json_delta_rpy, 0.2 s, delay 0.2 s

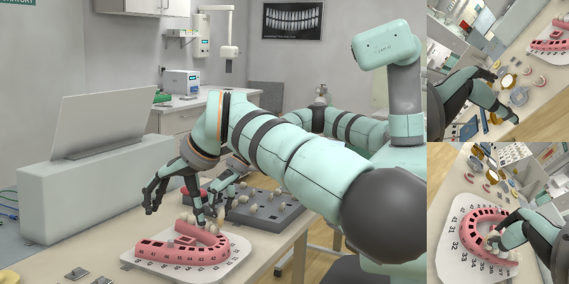R 477 -6 111, -1 0 -100, 55 84 -1, 7, tips 13 25 104, 13 53 105, 6 38 53. L 348 372 267, 0 0 -100, -100 0 0, 81, tips 13 10 103, 18 -89 104, 3 -90 105. Base. Camera -63 947 556, 50 -84 -23, -86 -52 2

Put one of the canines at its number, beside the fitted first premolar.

{"right": {"grip": 0.00}}
